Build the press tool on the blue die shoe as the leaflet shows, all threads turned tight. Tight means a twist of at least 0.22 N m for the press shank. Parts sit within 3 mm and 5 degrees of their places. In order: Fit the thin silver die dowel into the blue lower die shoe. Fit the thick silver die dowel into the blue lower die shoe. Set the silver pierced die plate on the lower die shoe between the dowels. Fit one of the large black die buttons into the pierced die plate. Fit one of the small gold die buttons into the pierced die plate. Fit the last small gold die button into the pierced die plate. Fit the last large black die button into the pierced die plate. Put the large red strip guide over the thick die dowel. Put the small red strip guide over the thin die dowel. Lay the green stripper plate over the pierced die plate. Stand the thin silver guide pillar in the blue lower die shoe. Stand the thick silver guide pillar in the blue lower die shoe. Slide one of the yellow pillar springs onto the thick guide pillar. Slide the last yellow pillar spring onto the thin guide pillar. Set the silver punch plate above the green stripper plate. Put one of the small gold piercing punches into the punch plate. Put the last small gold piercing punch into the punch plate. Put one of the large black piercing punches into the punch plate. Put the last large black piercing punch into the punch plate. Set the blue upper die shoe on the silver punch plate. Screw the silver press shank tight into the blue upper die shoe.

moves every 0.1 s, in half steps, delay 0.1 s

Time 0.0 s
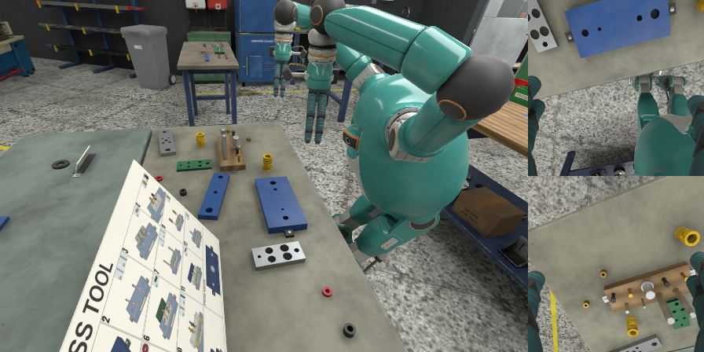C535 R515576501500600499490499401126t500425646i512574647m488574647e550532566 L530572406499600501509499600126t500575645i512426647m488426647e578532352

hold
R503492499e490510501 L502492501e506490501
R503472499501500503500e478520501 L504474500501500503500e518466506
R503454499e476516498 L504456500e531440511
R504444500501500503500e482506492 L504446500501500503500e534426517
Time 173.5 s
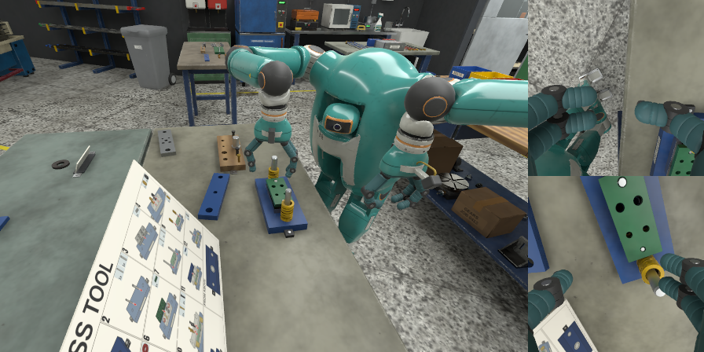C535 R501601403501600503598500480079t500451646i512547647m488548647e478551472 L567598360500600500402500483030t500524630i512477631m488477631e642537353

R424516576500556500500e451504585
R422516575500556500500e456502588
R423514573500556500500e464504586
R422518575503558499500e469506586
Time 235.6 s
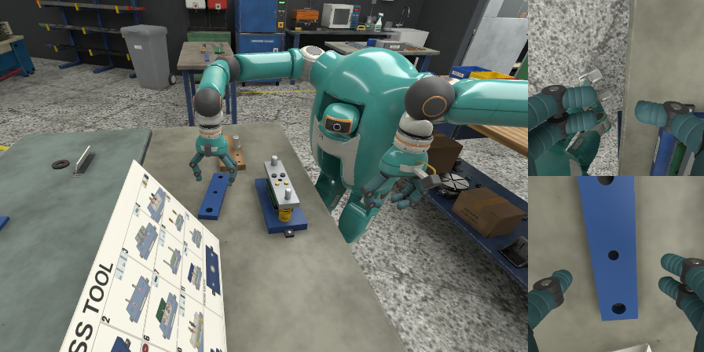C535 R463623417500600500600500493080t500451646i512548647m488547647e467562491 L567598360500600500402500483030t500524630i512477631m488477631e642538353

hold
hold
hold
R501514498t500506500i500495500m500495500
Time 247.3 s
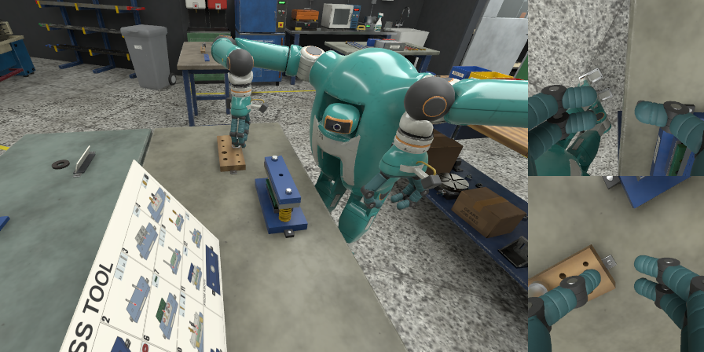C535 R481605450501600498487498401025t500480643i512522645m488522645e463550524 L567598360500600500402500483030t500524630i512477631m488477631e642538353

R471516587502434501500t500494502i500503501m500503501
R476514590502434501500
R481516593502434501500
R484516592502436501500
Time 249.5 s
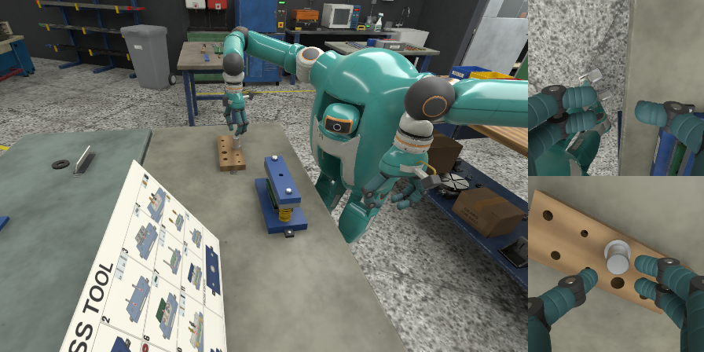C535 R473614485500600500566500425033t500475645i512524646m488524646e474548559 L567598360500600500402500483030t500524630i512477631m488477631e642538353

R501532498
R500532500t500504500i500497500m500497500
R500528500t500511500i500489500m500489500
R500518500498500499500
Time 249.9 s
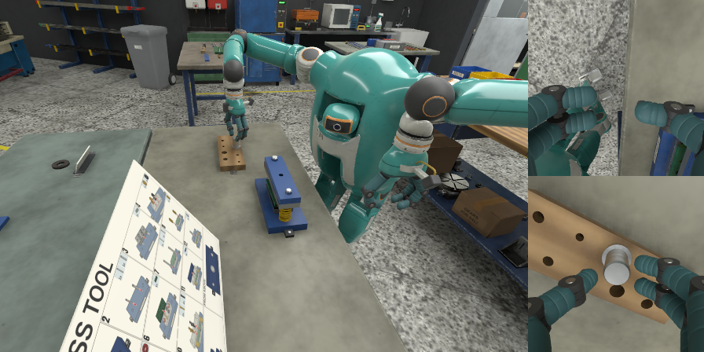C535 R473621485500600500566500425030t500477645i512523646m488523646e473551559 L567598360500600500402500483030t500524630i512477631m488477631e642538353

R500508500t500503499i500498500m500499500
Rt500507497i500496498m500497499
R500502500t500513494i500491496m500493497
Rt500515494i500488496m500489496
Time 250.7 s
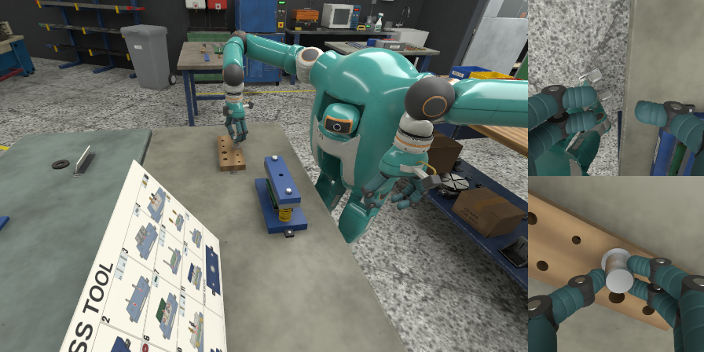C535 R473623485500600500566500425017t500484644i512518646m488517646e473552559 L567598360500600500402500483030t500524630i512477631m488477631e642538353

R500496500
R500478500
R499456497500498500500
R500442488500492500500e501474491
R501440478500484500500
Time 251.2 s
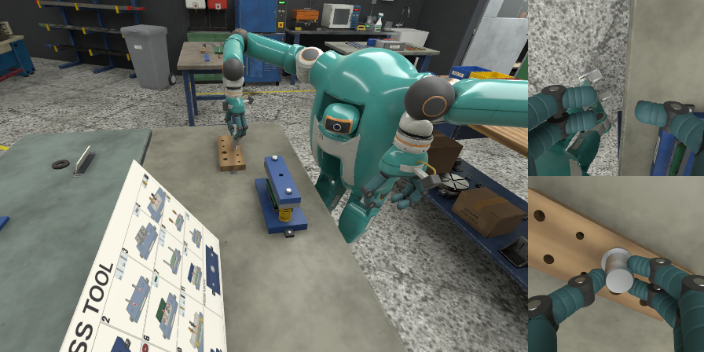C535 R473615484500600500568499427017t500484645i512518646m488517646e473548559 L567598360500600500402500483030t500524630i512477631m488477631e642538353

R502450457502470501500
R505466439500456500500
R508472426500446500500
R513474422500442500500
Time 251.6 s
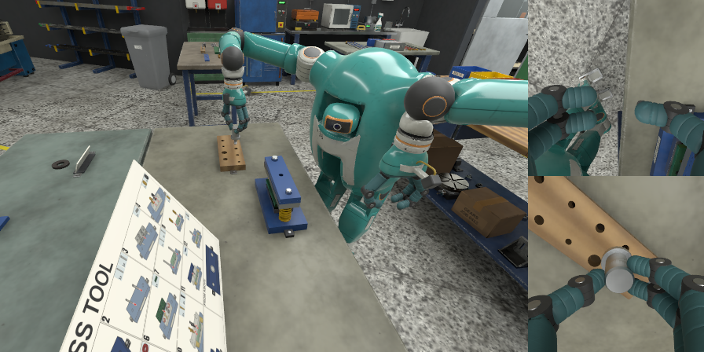C535 R475606472500600500587500450017t500484645i512518646m488517646e468549547 L567598360500600500402500483030t500524630i512477631m488477631e642538353

R516474419500440500500
R520474421500438500500
R522474425500438500500
R524476426500440500500
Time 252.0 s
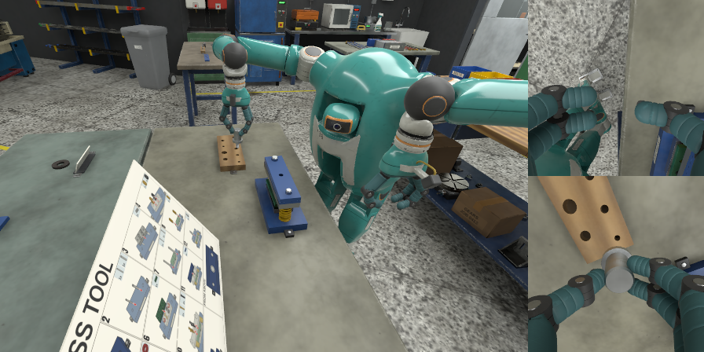C535 R479601455500600501600500495017t500484645i512518646m488517646e463551527 L567598360500600500402500483030t500524630i512477631m488477631e642538353

R528476428497440501500e496494419
R531474430497440501500e501490422
R536474430500440500500e507492421
R539472432500440500500
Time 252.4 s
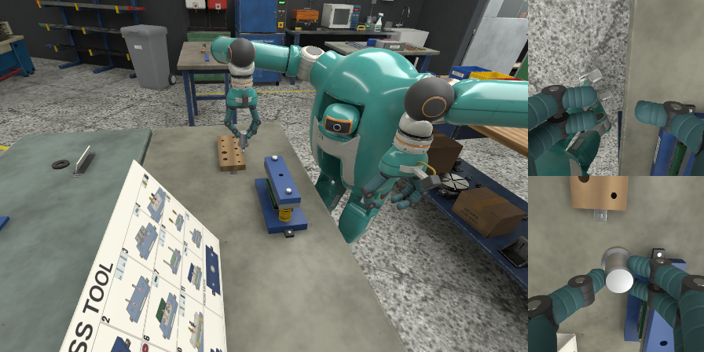C535 R486595440500600500592500539017t500484645i512518646m488517646e463550509 L567598360500600500402500483030t500524630i512477631m488477631e642538353

R541476436500440500500
R543478437500440500500
R546474436498440499500e521486427
R550476437498438499500e527466433
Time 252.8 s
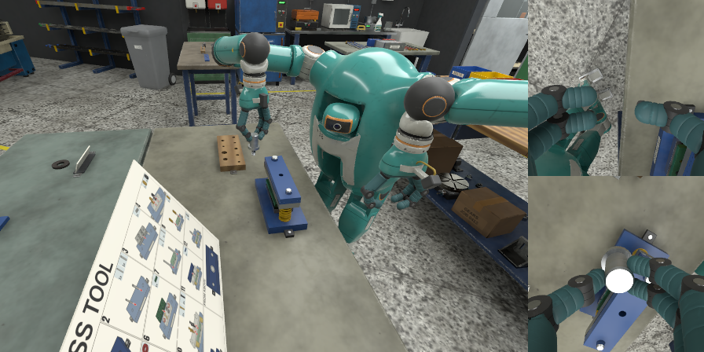C535 R496590426500600500565500576017t500484645i512518646m488517646e468548493 L567598360500600500402500483030t500524630i512477631m488477631e642538353

R555482441500438500500e531470435
R558488443499440502500e534486434
R556504447498444499500e532502437
R552514454498450499500e528508447
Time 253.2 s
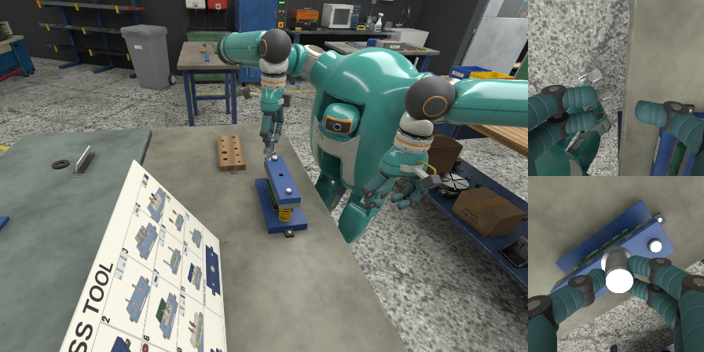C535 R508588413500600500525500597017t500484645i512518646m488517646e475544478 L567598360500600500402500483030t500524630i512477631m488477631e642538353

R536522470500464500500
R521522484500480500500
R507516495498492499500
hold
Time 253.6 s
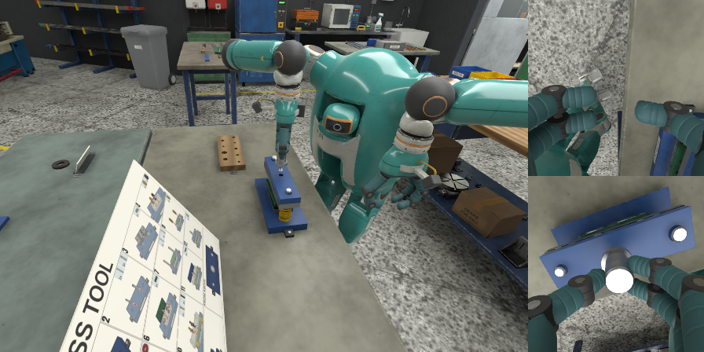C535 R513593409500600500507500600017t500484645i512518646m488517646e478547473 L567598360500600500402500483030t500524630i512477631m488477631e642538353

hold
R500498500
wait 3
R502500501
R506504501501500503500
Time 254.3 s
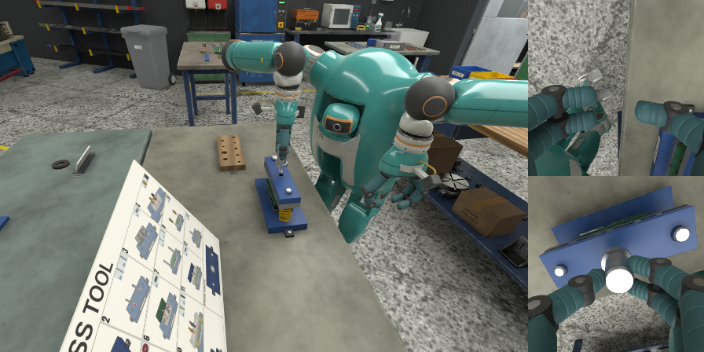C535 R513593409500600500507500600017t500484645i512518646m488517646e477547473 L567598360500600500402500483030t500524630i512477631m488477631e642538353

R508508502
R506508501
R504506500
R504504500
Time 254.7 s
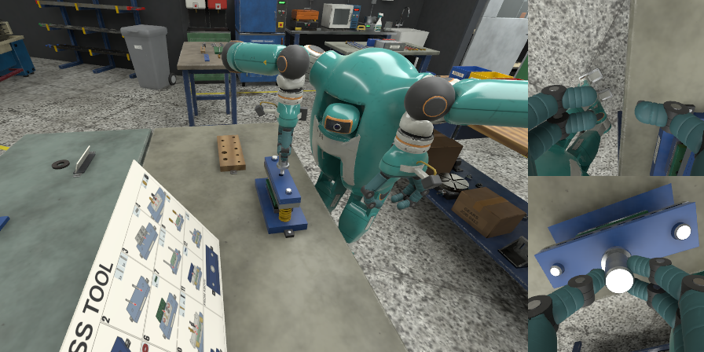C535 R515595409499600500507500600017t500484645i512518646m488517646e478548472 L567598360500600500402500483030t500524630i512477631m488477631e642538353

R502504501
R500504500
R500506500
R500508500
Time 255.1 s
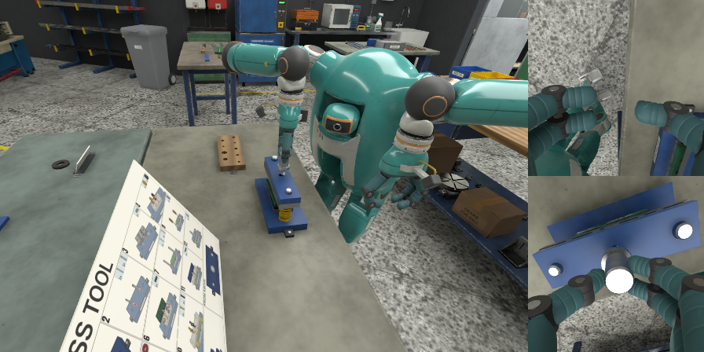C535 R515596409499600500507500600017t500484645i512518646m488516646e478548472 L567598360500600500402500483030t500524630i512477631m488477631e642538353

R500498500
hold
hold
hold
hold
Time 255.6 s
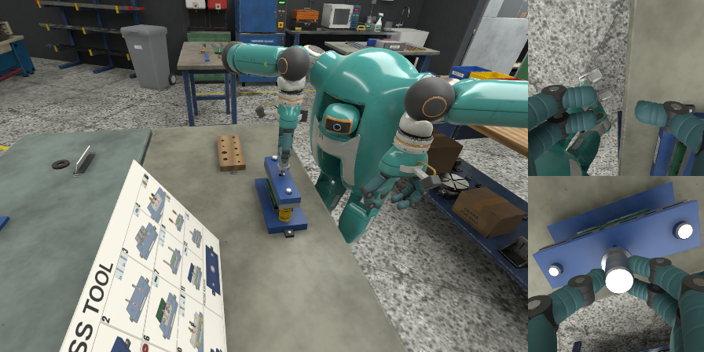C535 R515595409499600500507500600017t500484645i512518646m488516646e478548472 L567598360500600500402500483030t500524630i512477631m488477631e642538352

hold
R500494500
R500490500
R500490500
hold
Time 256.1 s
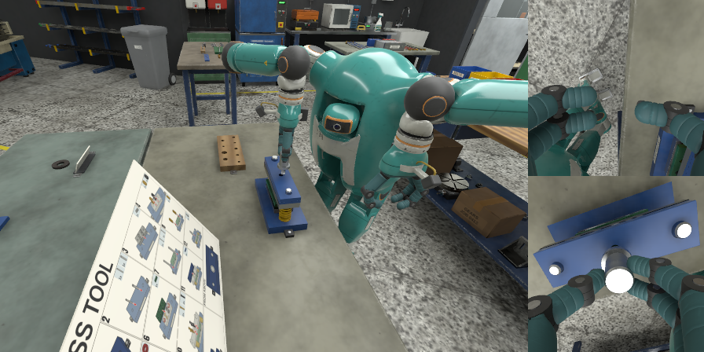C535 R515594409499600500507500600017t500484645i512518646m488517646e478548472 L567598360500600500402500483030t500524630i512477631m488477631e642538353

hold
Rt500513495i500487495
hold
hold
R499500502
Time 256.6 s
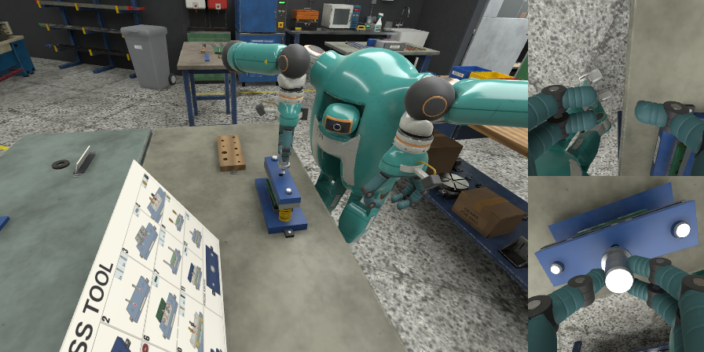C535 R515594409499600500507500600017t500483645i512517646m488516646e478548472 L567598360500600500402500483030t500524630i512477631m488477631e642538353

R495500501
R493502500
R493502500
R496504500
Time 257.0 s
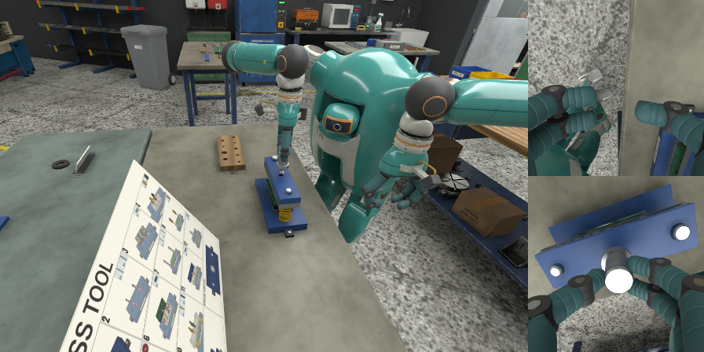C535 R514595409499600500507500600017t500483645i512517646m488516646e477548473 L567598360500600500402500483030t500524630i512477631m488477631e642538353

R497504501
R500504500
R500504500
R500506500
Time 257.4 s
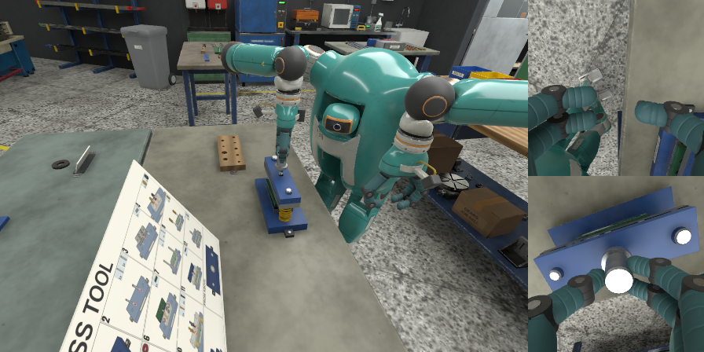C535 R513595409499600500507500600017t500483645i512517646m488516646e477549473 L567598360500600500402500483030t500524630i512477631m488477631e642538353

R500498500
hold
hold
hold
hold
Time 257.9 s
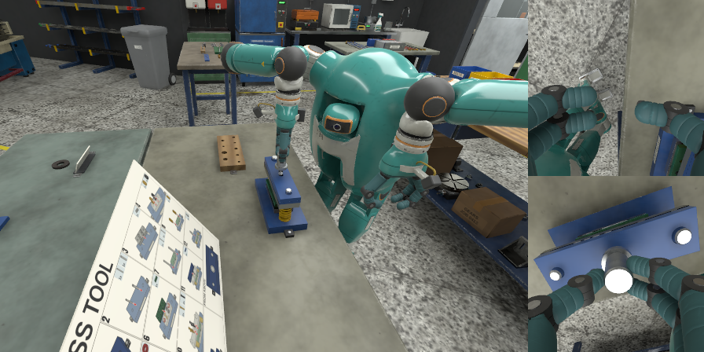C535 R513595409499600500507500600017t500483645i512517646m488516645e477549473 L567598360500600500402500483030t500524630i512477631m488477631e642538353

hold
R499494502
R499490502
R500490500
hold
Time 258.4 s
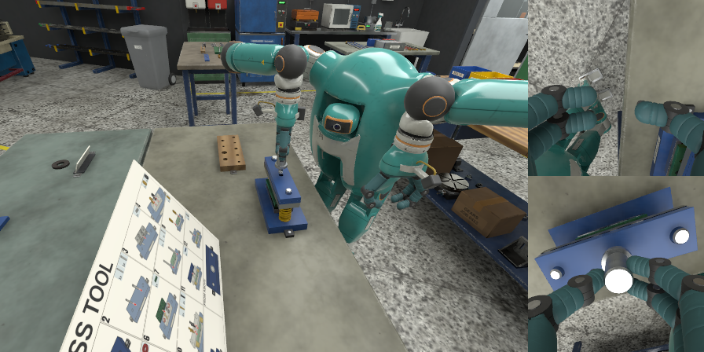C535 R513594409499600500507500600017t500483645i512517646m488516645e477548473 L567598360500600500402500483030t500524630i512477631m488477631e642538353

hold
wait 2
R502500501
R504504498499500502500
R504506498
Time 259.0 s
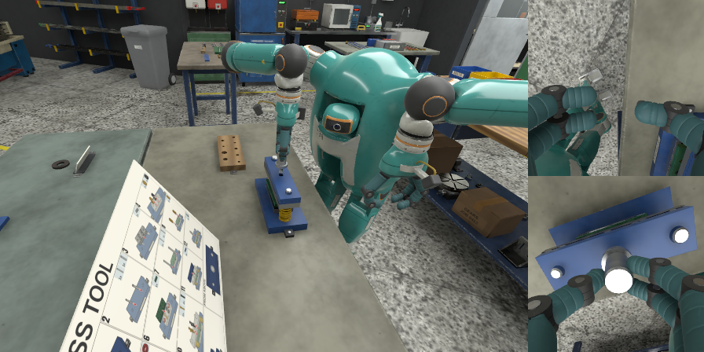C535 R514594409499600500507500600017t500483645i512517646m488516645e477548473 L567598360500600500402500483030t500524630i512477631m488477631e642538353

R503506499
R500504500
R500504500
R500504500
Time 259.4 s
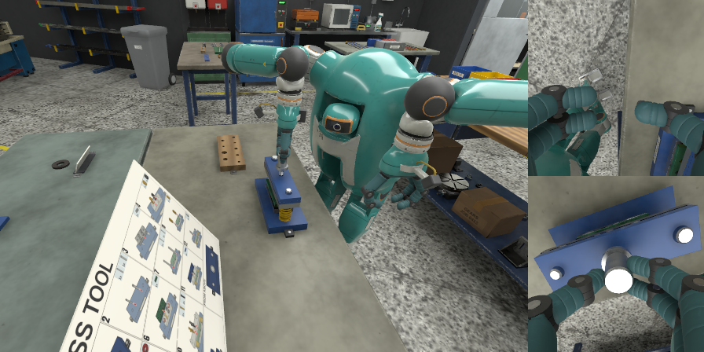C535 R514596409498600500507501600017t500483645i512517646m488516645e478549473 L567598360500600500402500483030t500524630i512477631m488477631e642538353

R500504500
R500504500
R503508499
R503510499
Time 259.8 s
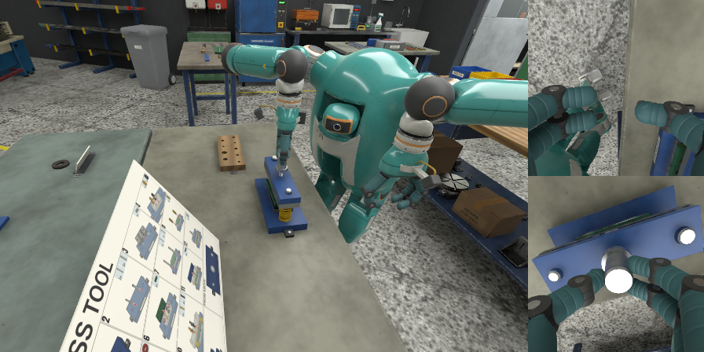C535 R514597409498600500507501600017t500483645i512517646m488516645e477550473 L567598360500600500402500483030t500524630i512477631m488477631e642538353

R501510498
R501508498
R500508500
R500506500
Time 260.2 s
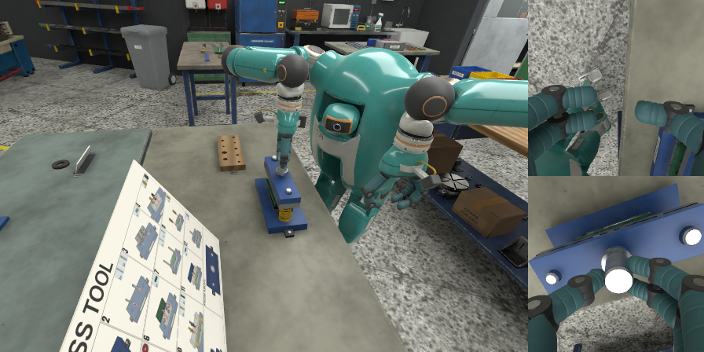C535 R514600409498600499507501600017t500483645i512517646m488516645e477551472 L567598360500600500402500483030t500524630i512477631m488477631e642538353

R500504500
hold
R502498501
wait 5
R504498500498524499500
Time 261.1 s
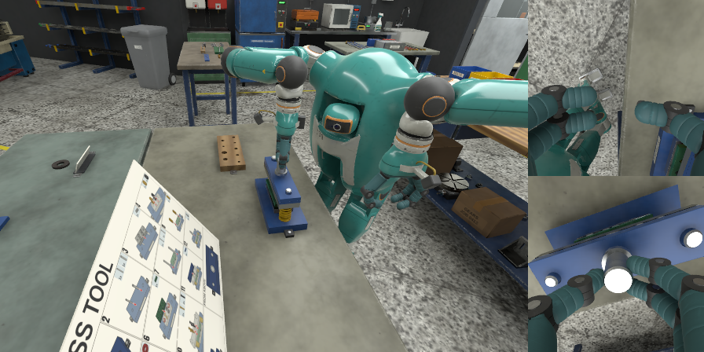C535 R514600409498600500507501600017t500483645i512517646m488516645e477551473 L567598360500600500402500483030t500524630i512477631m488477631e642538353

R504498500498552499500t500519492i500484494m500487495
R502498501498578499500t500521491i500483494m500486495
R500500500498598499500i500483493m500485494
R501498503498608499500t500521490i500483493e501490503
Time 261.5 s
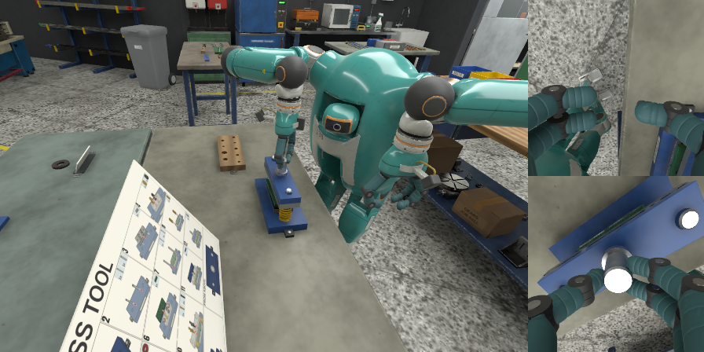C535 R514600409499600499549502587016t500483645i512517646m488515645e477551473 L567598360500600500402500483030t500524630i512477631m488477631e642538353

R501498503498610499500
R501498503498608499500
R501498503498608499500e499488502
R502498504498608499500
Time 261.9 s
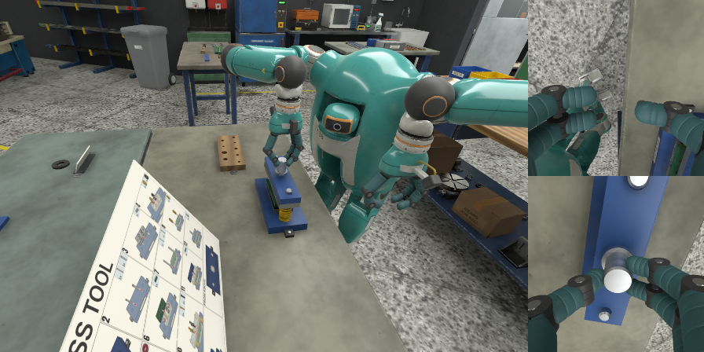C535 R513600409499600499597502525016t500483645i512516645m488515645e477549474 L567598360500600500402500483030t500524630i512477631m488477631e642538353

R501498505498610499500
R501498505500610500500
R504498505500608500500e501484503
R504498505498608499500
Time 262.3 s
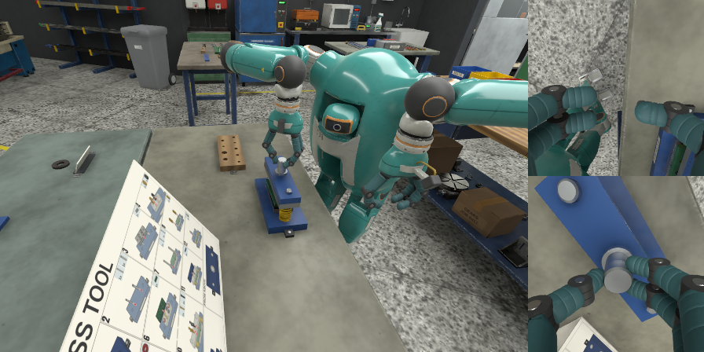C535 R513600409498600499585501448016t500483645i512516645m488515645e477547474 L567598360500600500402500483030t500524630i512477631m488477631e642538352

R504498505498610499500
R504498505498610499500
R504498505498610499500e502484504
R504498505498610499500
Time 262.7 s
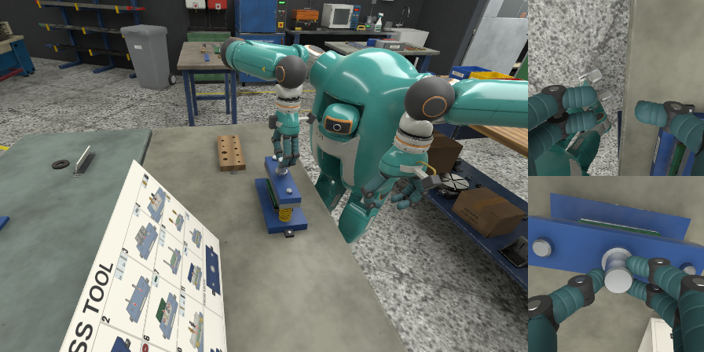C535 R514600410499600499521499402016t500483645i512516645m488515645e477545475 L567598360500600500402500483030t500524630i512477631m488477631e642538353

R505498503498608499500
R505498503498608499500e504484500
R506498501500608500500
R506498501500610500500
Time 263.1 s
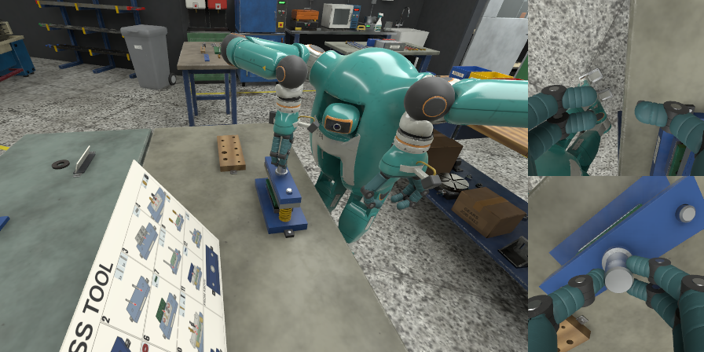C535 R514600410498600499444498417016t500484645i512517646m488516645e478542475 L567598360500600500402500483030t500524630i512477631m488477631e642537353

R504498500498610499500e504482500
R503498499498608499500
R504498500498608499500
R505498499498608499500
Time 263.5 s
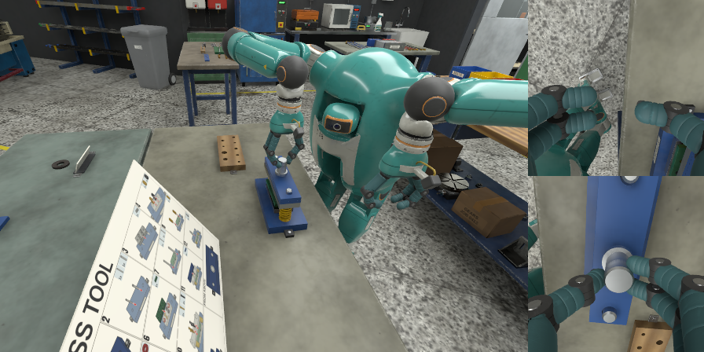C535 R514600409499600499402499483016t500484645i512517646m488516645e479539475 L567598360500600500402500483030t500524630i512477631m488477631e642538353

R503498499498606499500e507478500
R503498499500590500500
R503498499500568500500t500516493i500486495m500489496
R503500499500534500500t500505498i500495499m500496499
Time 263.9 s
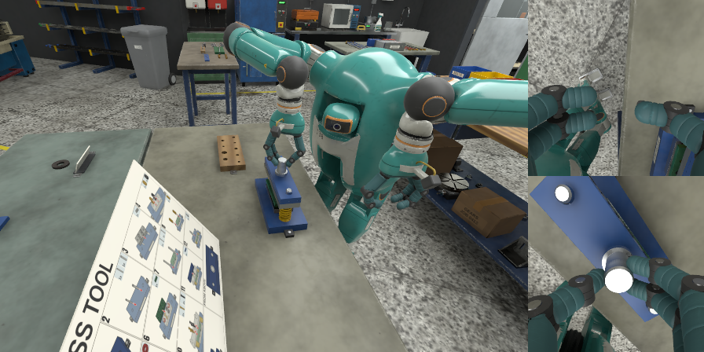C535 R514600409498600500414499551016t500484645i512517646m488516645e480535474 L567598360500600500402500483030t500524630i512477631m488477631e642538353

R502502501500506500500t500499500i500501500m500501500
R503502502500476500500t500498500i500502500m500502500
R505502503500450500500t500497500i500503500m500503500
R503500502500422500500
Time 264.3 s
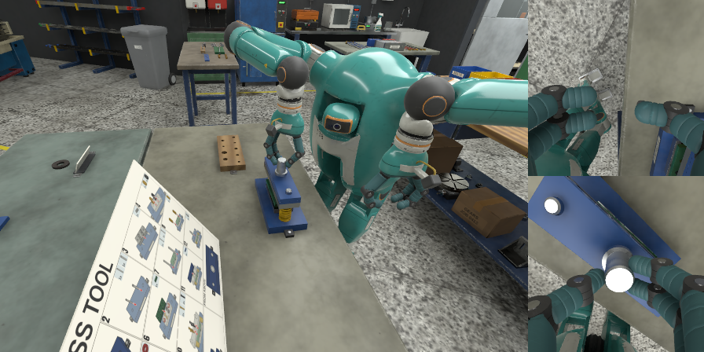C535 R515600409498600499412499547021t500482645i512521646m488518646e480536475 L567598360500600500402500483030t500524630i512477631m488477631e642538353

R501500503503404499500
R501500503503396499500i500498499e496512500
R499500502502394501500
R499498502502392501500
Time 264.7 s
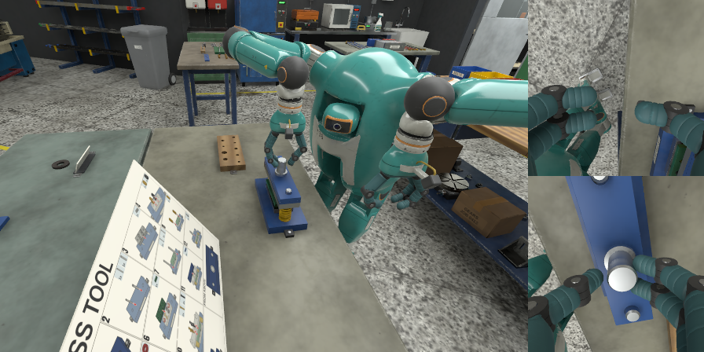C535 R515600410499600500402499478025t500480645i512523646m488520646e478539475 L567598360500600500402500483030t500524630i512477631m488477631e642538352

R500500500502392501500i500497499
R499502502503394499500m500499499
R499500502503394499500e497510501
R500500500502394501500
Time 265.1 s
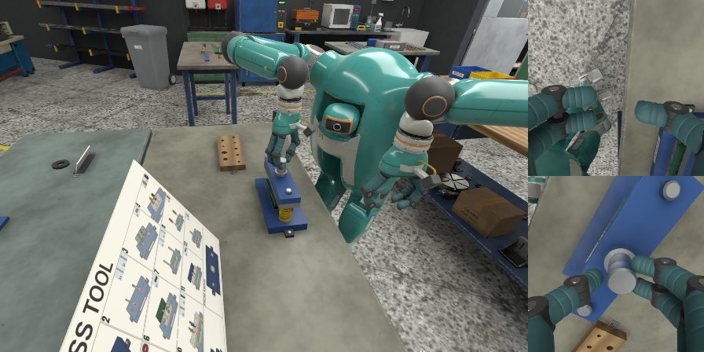C535 R514600410498600500448499415024t500480645i512521646m488521646e478543475 L567598360500600500402500483030t500524630i512477631m488477631e642538353

R500498500500394500500
R497500501503392499500i500500501
R496500500502394501500i500500501m500498500e498508499
R498500499502394501500m500497500
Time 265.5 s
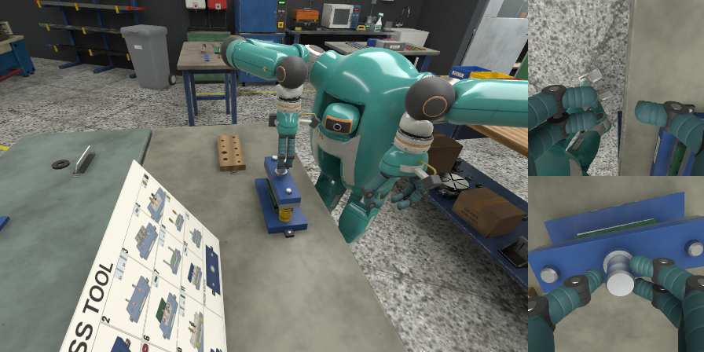C535 R514600410499600499515499401024t500480645i512520646m488521646e477545475 L567598360500600500402500483030t500524630i512477631m488477631e642538353

R498500499502394501500
R499500497503392499500
R499500497502392501500e501506498
R499500497502394501500
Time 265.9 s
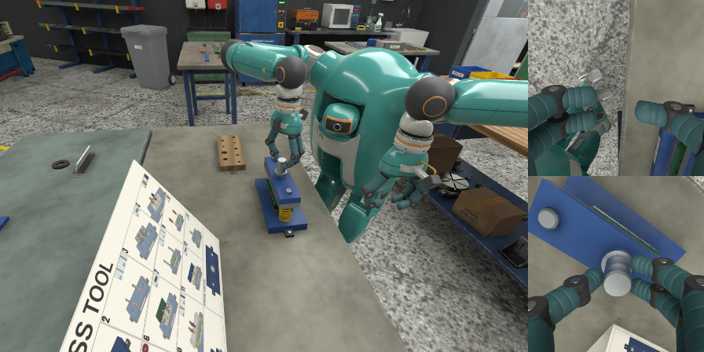C535 R514600410499600500587501450023t500479645i512520646m488519646e477548474 L567598360500600500402500483030t500524630i512477631m488477631e642538353

R499500497502394501500m500501500
R501502498502394501500
R502500497502394501500
R502498497502392501500i500500499e502504497
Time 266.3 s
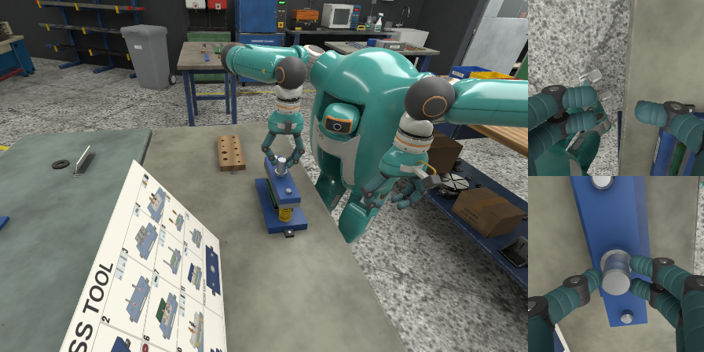C535 R513600409498600499596502527024t500479645i512520646m488519646e477550473 L567598360500600500402500483030t500524630i512477631m488477631e642538353

R502500497503392499500
R503500499503394499500
R503500499502394501500
R502500501502394501500e498502499
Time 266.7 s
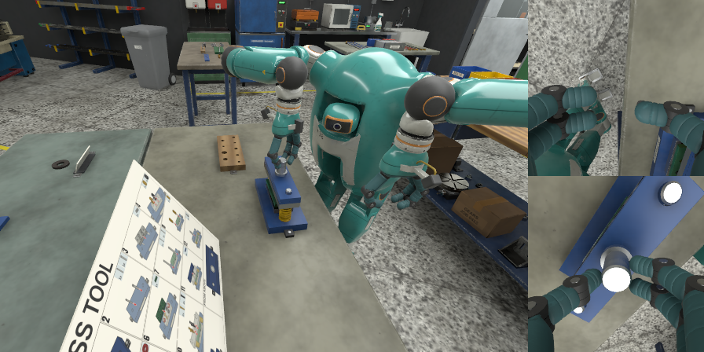C535 R514600409499600500547501588024t500479645i512520645m488520646e477552473 L567598360500600500402500483030t500524630i512477631m488477631e642538353

R502500501502396501500
R502500501500412500500t500499500
R503498499500434500500t500503500i500498501m500498501
R501500498500462500500t500504500m500497501
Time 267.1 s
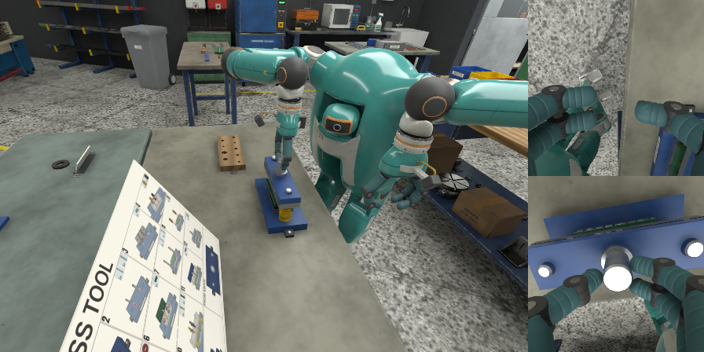C535 R514600409498600499479501598024t500479645i512520645m488520646e477553472 L567598360500600500402500483030t500524630i512477631m488477631e642538353

R501500498500484500500i500502501m500497501
R500500500t500504500m500495500
Rt500503499i500495499m500497499
Rt500511495i500488496m500491496
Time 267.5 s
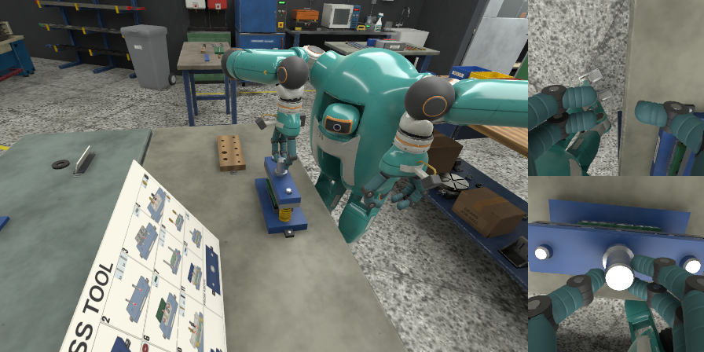C535 R515600409498600499467500595018t500483645i512521647m488516647e477553472 L567598360500600500402500483030t500524630i512477631m488477631e642538352

Rt500512495m500491496
Rt500513494i500488496m500491496
Rt500514494i500488496
Rt500515494i500487496m500491497
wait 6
R497498501500524500500
R497498501500552500500
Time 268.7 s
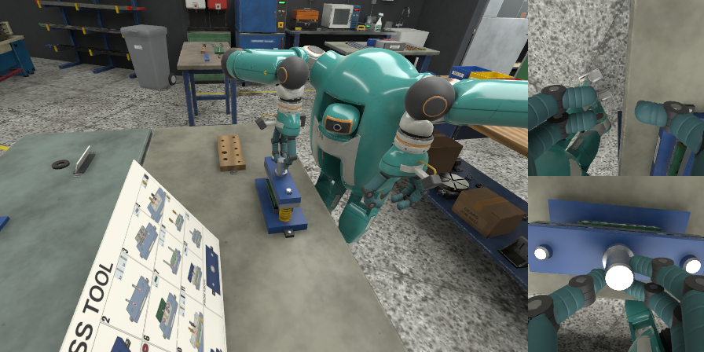C535 R515600409498600499474500597016t500484645i512519646m488514645e477553472 L567598360500600500402500483030t500524630i512477631m488477631e642538353

R497498501498578499500t500516493i500486496m500491497e501490503
R496498502498598499500t500518492i500485495m500489496
R496498502498608499500t500520490i500483494m500488495
R495500504500610500500t500522489i500482493m500488495
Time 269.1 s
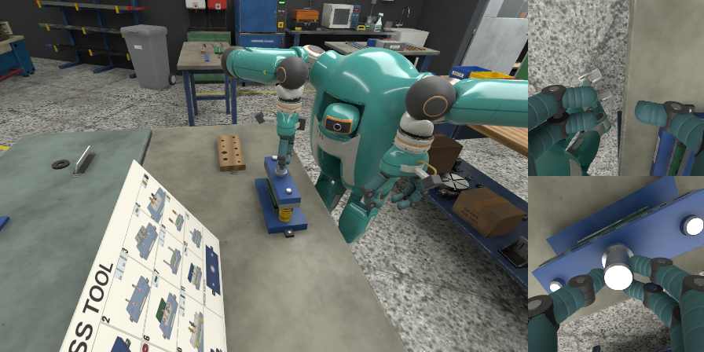C535 R514600408499600499540502592015t500484645i512519646m488513645e477552473 L567598360500600500402500483030t500524630i512477631m488477631e642538353

R497498505500608500500e498486503
R496498507500608500500
R498498508498608499500
R499498509498608499500
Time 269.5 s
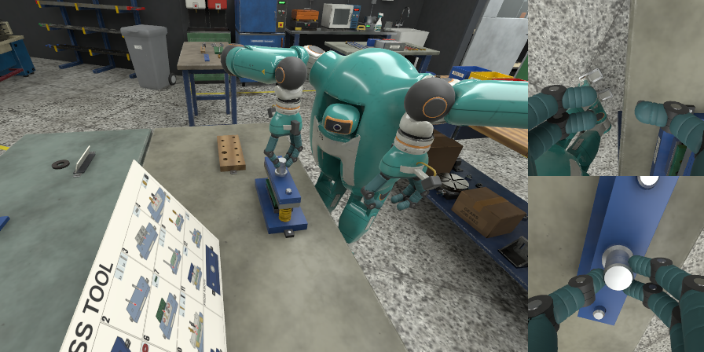C535 R513600408499600499594502535015t500484645i512519646m488513645e477550473 L567598360500600500402500483030t500524630i512477631m488477631e642538352

R501498510500608500500e499486506
R501498510500608500500e499484506
R503498511500608500500e499488506
R503498511498608499500e499490506
